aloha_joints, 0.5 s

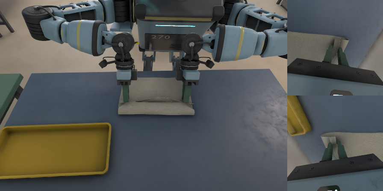R joints 137 53 -100 137 66 -80 -5, 470 -197 31, 50 2 -87, -87 -3 -50, 18. L joints 137 20 -98 124 69 -89 17, 467 38 36, 51 2 -86, 86 3 51, 18. Torso joints 306. Base. Camera 840 -121 557, -59 -1 -81, -3 100 1
[2.393, 0.350, -1.706, 2.158, 1.212, -1.547, 0.293, 0.16, 2.398, 0.931, -1.750, 2.392, 1.157, -1.403, -0.096, 0.16, 0.306, 0.000, 0.000, 0.000]

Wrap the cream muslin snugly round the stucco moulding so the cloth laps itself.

[2.396, 0.358, -1.650, 2.159, 1.396, -1.546, 0.271, 0.23, 2.427, 0.937, -1.715, 2.396, 1.363, -1.444, -0.128, 0.24, 0.305, 0.000, 0.000, 0.000]
